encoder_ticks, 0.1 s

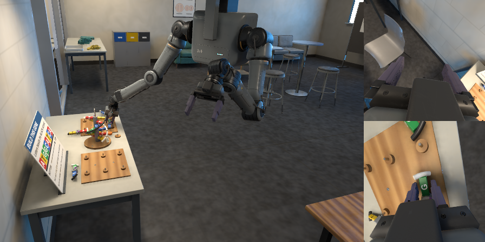R joints 17 20 72 39 18 -39 37, 249 -751 23, 3 -37 -93, -80 55 -25, 32. L joints 14 12 2 123 -12 -89 26, 573 313 490, 73 18 -65, 24 -97 0, 94. Torso joints 648. Base. Camera 1303 841 854, -70 -59 -40, -66 75 4
2245,2271,2867,2490,2258,1602,2471,32,2209,2181,2067,3448,1915,1030,2344,94,648,0,0,2048

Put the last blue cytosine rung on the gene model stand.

2245,2271,2867,2490,2258,1601,2471,0,2209,2181,2067,3448,1915,1030,2344,94,648,0,0,2048
